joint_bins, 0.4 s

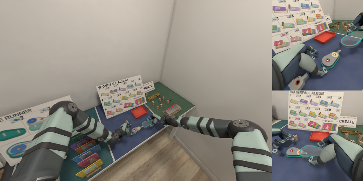R joints 92 39 46 91 -8 -7 -34, 537 -73 74, -20 68 -71, 96 28 0, 26, tips 13 9 104, 12 57 105, 5 38 53, -8 36 47. L joints 99 20 24 111 -16 49 -5, 494 59 33, 18 -61 -77, -96 -27 -2, 38, tips 13 -5 104, 13 -74 105, 5 -37 62, -8 -34 55. Torso joints 764. Base. Camera 141 3 706, 78 4 -63, 5 -100 0

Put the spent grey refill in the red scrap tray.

131 135 125 123 127 116 127 32 128 130 128 128 126 128 128 128 128 128 128 128 128 128 128 128 128 128 128 120 128 128 128 128 128 128 128 128 128 128 128 128 128 128 128 128
